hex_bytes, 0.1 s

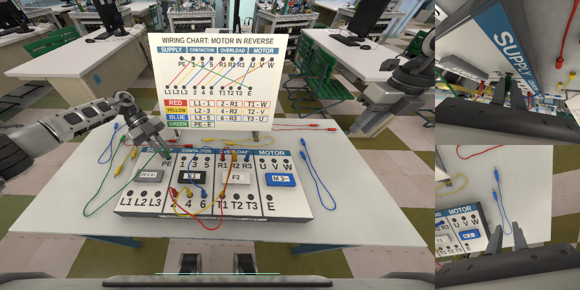R 398 278 294, -1 100 0, 100 1 0, 21. L -187 414 313, 58 68 -45, 62 0 79, 12. Base. Head 0 50. Camera 494, 0 77 64, 100 0 0

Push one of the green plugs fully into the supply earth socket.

800800800800800800CE3815800812800800800FF1800800800800800
